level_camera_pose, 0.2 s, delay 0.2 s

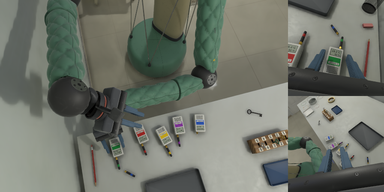R -16 560 118, 70 70 -9, -20 7 -98, 22. L -120 872 66, 25 71 -66, -93 0 -36, 56. Camera 923, 0 95 32, 100 0 0
R496640280570570491480507402022 L470718267525571434407500464056

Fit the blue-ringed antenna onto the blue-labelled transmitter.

R502643282573567490537448423022 L474713254540575448423497436022
